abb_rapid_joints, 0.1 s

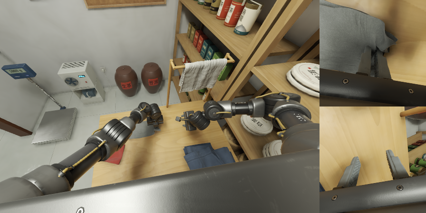R joints 56 44 -98 114 -38 -55 41, 470 -224 938, 49 10 -87, 87 0 49, 51. L joints 42 -16 -42 25 -39 -61 77, 518 -38 815, 0 0 -100, 0 -100 0, 8. Torso joints 938. Base. Head -9 54. Camera 121 -11 1624, 58 -9 -81, -15 -99 0
T_ROB_R: MoveAbsJ [56.4,44.3,-97.6,114.0,-38.2,-55.0,41.0], vmax, fine, tool0;
T_ROB_R: g_MoveTo 51.2;
T_ROB_L: MoveAbsJ [42.5,-16.0,-42.1,24.8,-38.9,-61.0,77.1], vmax, fine, tool0;
T_ROB_L: g_MoveTo 8.4;
Set_torso [937.8];
Set_base [0.0,0.0,0.0];
Set_head [-8.5,54.4];

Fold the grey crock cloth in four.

T_ROB_R: MoveAbsJ [56.5,44.3,-97.6,113.9,-38.3,-55.0,41.1], vmax, fine, tool0;
T_ROB_L: MoveAbsJ [42.3,-15.9,-42.3,24.9,-38.7,-60.8,77.0], vmax, fine, tool0;
T_ROB_L: g_MoveTo 13.4;
Set_head [-8.6,54.3];
